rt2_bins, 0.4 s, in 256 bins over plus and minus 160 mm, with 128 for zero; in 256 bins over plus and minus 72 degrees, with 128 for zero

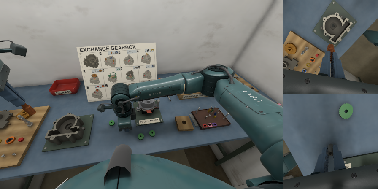R 371 18 891, -1 0 -100, 100 0 -1, 13. L 391 328 1101, 1 0 -100, -91 -42 -1, 5. Base. Head -9 45. Camera 110 -12 1353, 70 -11 -70, -15 -99 0

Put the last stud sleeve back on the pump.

0 132 125 159 128 128 137 254 128 128 128 128 128 128 255 128 128 128 128 128
